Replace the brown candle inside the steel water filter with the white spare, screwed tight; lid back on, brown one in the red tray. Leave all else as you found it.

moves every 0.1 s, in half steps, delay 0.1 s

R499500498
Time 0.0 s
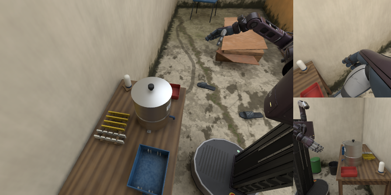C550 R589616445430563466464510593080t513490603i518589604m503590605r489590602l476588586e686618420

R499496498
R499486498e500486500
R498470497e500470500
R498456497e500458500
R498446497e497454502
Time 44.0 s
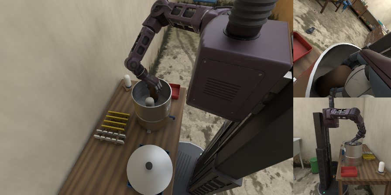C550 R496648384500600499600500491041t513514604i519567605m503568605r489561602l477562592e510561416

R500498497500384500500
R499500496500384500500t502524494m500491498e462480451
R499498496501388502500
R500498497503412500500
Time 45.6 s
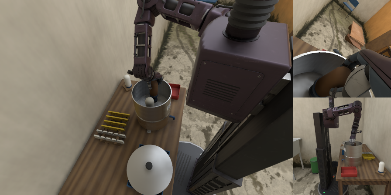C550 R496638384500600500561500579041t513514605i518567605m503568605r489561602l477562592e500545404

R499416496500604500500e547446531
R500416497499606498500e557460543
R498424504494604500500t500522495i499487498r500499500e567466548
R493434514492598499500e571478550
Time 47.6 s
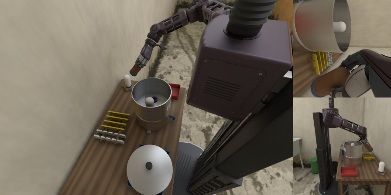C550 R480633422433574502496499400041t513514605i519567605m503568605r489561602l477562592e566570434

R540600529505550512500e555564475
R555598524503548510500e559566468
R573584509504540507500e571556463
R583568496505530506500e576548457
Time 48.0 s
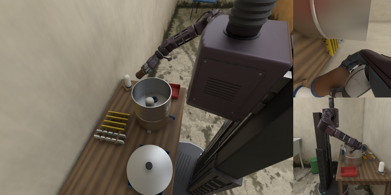C550 R487653431433569527462499408041t513514605i519567605m503568605r489561602l477562592e577583429

R591548484504520505500e582532454
R594534475501512502500e584524450
R600526470500508500500e588520444
R606522468e592518433
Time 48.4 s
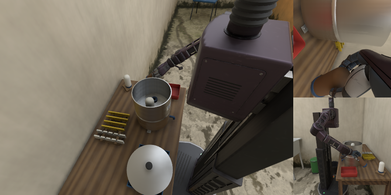C550 R505664430437567539448500415041t513514605i519567605m503568605r489561602l477562592e592590421

R596518471501504502500e581516432
R578514478e562512440
R548508486e537508461
Re517504480
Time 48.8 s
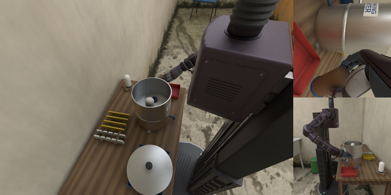C550 R524668424437567540446500416041t513514605i519567605m503568605r489561602l477562592e608593408

hold
hold
hold
R499516498500502500500
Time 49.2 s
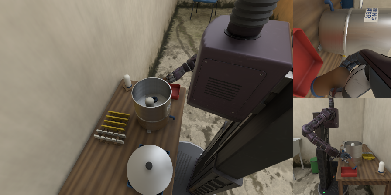C550 R527668424437567541445500416041t513514605i519567605m503568605r489561602l477562592e610593406

R499534498e492540475
R500548497500504500500e489556465
R500550497e486558462
R500552497e482556463
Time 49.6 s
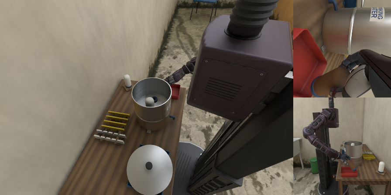C550 R527674424438567541444500417041t513514605i519567605m503568605r489561602l477562592e609599402

R500550497500502497500e479552463
R508542491499502496500e486540465
R515530487497502497500e495526470
R521524485496502495500e501518473
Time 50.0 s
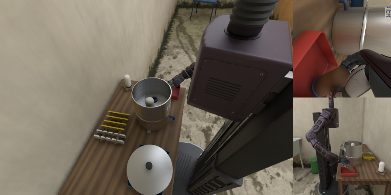C550 R527684423439568542443500418041t513514605i519567605m503568605r489561602l477562592e605609395

R521524485498500494500e501518473
R520526486496500493500t501523495i498486498m502491499e496520474
R518528487496500493500e493520477
R515530487496500493500t502524494r500498500
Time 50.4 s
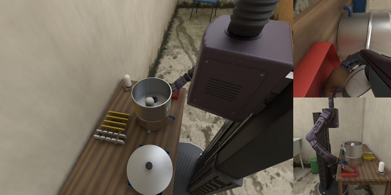C550 R532688420441570541443500418041t512514605i518567606m503568605r489560602l477562592e605613389

R512530490496500493500
R511530491495500494500
R508528491495502494500t502519496i499490498m500494499
R503520495t501506500i500497500m500498500r500499500
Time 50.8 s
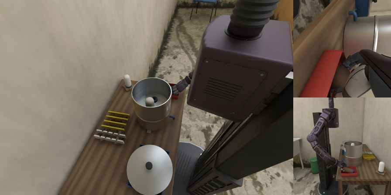C550 R535694418444573539443500418041t511513605i518566606m505568605r489562602l477562592e604615387

Rt500499500i500501500m500501500r501500500l500501500
Rt500497500i501503500m500504500r500503500l500504500
Rt500496500i501505500m500506500r500505500l500506500
Rt502495500i501506500m499507500r500508500l500510500
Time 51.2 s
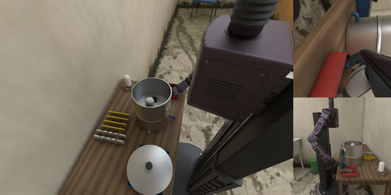C550 R536697417445575538443499418045t510510605i517568606m504569605r489563602l477564592e603616386

Rm499506500r501508500
Rt503496499i500503499m499505500r501505500
Rt503498500i500500499m499500500
Rt502505500m500498500
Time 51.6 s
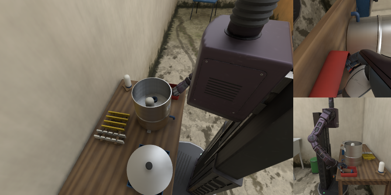C550 R536697418446575538443500418053t511507605i518573606m503574605r489572602l476574592e603616386

R499500498t502513499i500496500m500495499
Rt502517498i500494500m500494499
Rt502510499m500496500
Rt501501500i500498500r500493500l500493500
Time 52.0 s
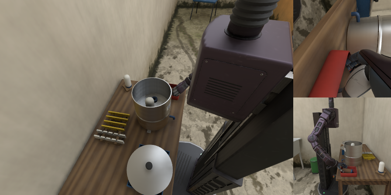C550 R536697418446575538443500418044t512514604i518571605m503571605r490572602l476574592e603616386

R499488498i500499500m500499500r500496500l500496500
R499466498t500501500i500501500m500500499r500501500l500502500
R493450504499502498500t499499500i500502500m500503500r500506500l500505500
R483448504496506495500t499497500i500504500m500505500r500508500l501505499
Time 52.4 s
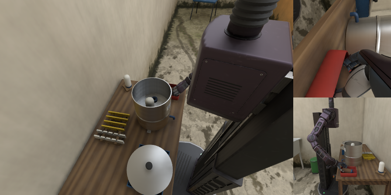C550 R536695417446575538442500418045t513513604i518571605m503570605r490568602l476571592e604615387

R462446511494514490500t500488500i500509500m500510500r500511500l500509497e514454554
R436434517486524483500t500488500i500506500m500506500r500506500l500506498
R425430519483530480500
R432438516484528484500t501495500
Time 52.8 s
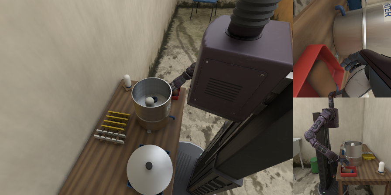C550 R530683420455580539435500424061t512505604i518579605m503578605r490579602l477580590e607605397

R442448512485524489500
R448452513484522490500
R434446514480530488500
R416440518477540485500
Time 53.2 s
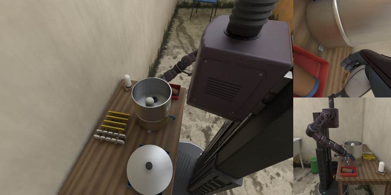C550 R518673423469587537424500436066t513500604i518579605m503579605r490579602l477580590e598591417

R403444527477550485500
R401454531478552487500
R401468531479552491500
R402478530479554494500
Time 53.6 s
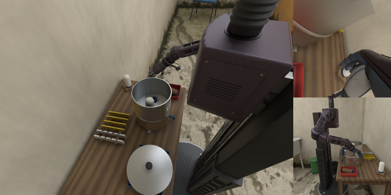C550 R501663428487595530408500461066t513500604i518579605m503579605r490579602l477580590e589600416

R401488529482554497500
R403496527483554499500
R404502526484554500500
R407506526486554502500
